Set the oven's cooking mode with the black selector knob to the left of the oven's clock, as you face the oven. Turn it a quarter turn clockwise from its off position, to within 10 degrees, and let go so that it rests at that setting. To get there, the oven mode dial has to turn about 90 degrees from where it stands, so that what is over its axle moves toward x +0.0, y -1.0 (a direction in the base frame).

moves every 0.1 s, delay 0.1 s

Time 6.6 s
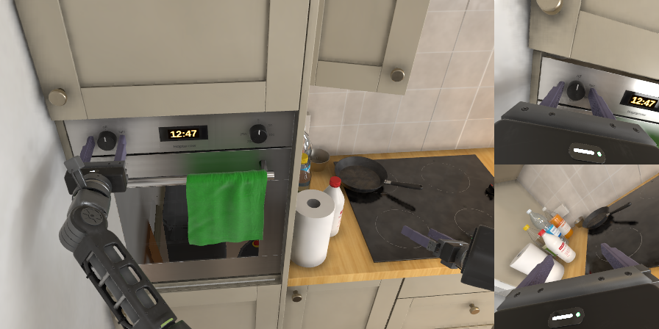C539 R628741477454529584584543532110e654664357 L424646454491500600600500509057e488684337

hold
hold
hold
hold
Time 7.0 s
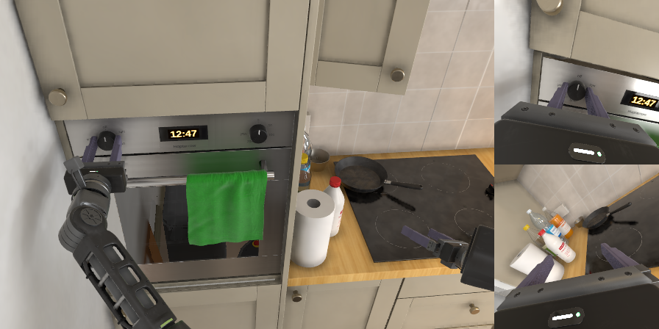C539 R628741477454529584584543532110e654664357 L424646453491500600600500509041e487684337

hold
L502499500499501508500
L502499500499501519500
L502499500498501530500
L502499499497501538500
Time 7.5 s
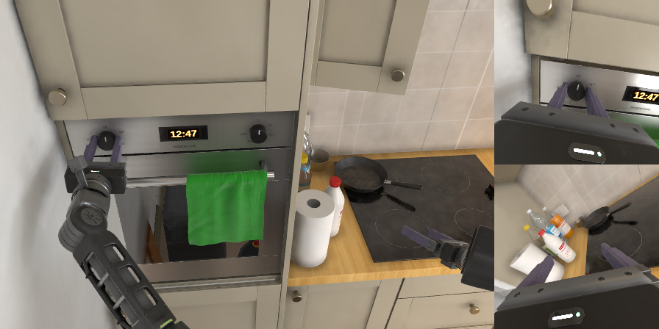C539 R628741476453529584584543532110e654664357 L424646453491500600599514509041e487684337

L502499499497501542500
L502499500497501543500
L502499500496500543500
L501499500496500543500e491510499
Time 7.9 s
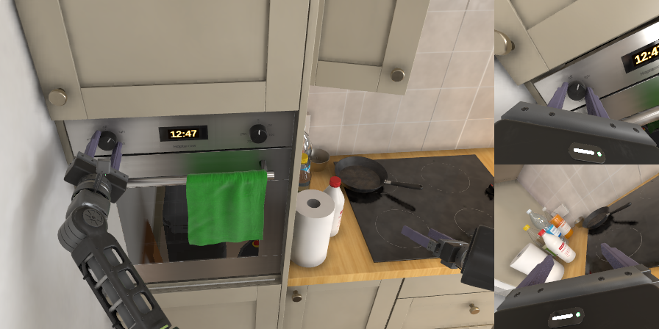C539 R628741476453529584584543532110e654664357 L424646453491500600572569506041e484687336

L501499500497500541500
L501499500498501537500
L501498500498500529500
L501498500499500520500
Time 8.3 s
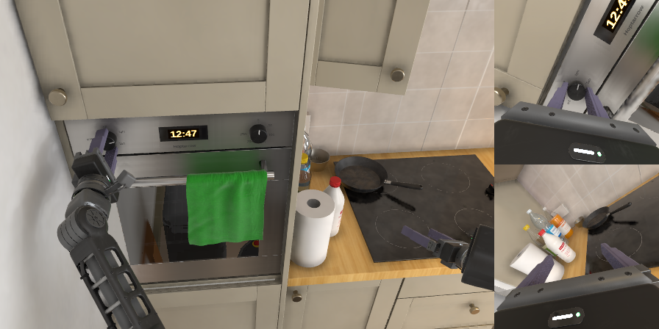C539 R628741477453529584584543532110e655664357 L424646453492501600519598501041e480691336

L501498500500500510500
L501498500501500503500
hold
hold
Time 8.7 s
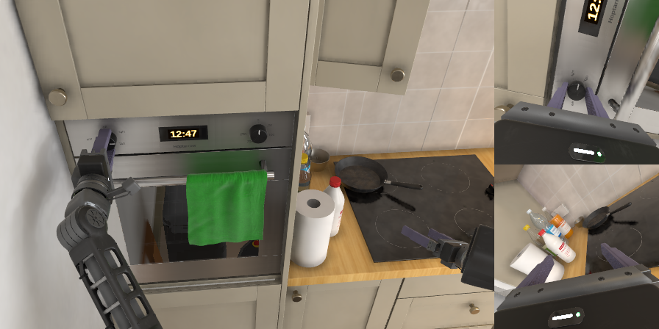C539 R628741477453529584584543532110e655664357 L424646453492501600500600499041e480692336

L501498500501500500515
hold
hold
hold
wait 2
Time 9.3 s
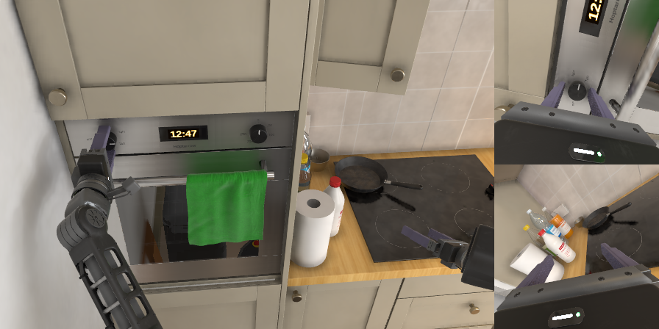C539 R628741477454529584584543532110e655664357 L424646454492500600500600500056e480692336

L502499494500500500520
L502499486
L503499475
L505499465
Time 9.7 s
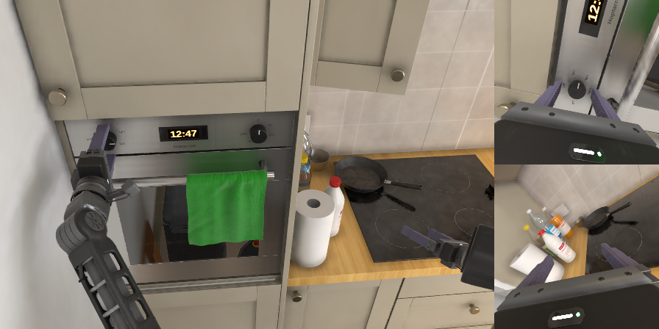C539 R628741477453529584584543532110e655664357 L424646451491500600500600500073e480692334

L505499460
L505499459
L504500463
L503500472
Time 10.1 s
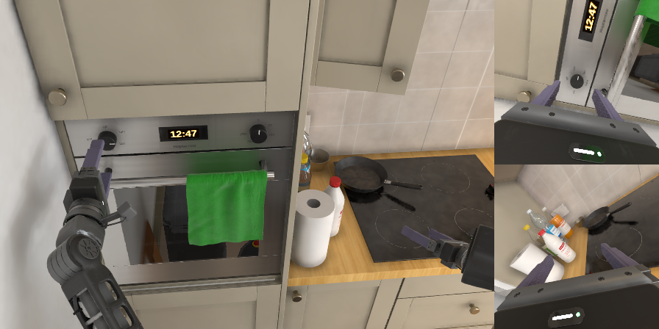C539 R628741476453529584584543532110e655664357 L426646434491500600500600500076e483694321

L503499483
hold
hold
hold
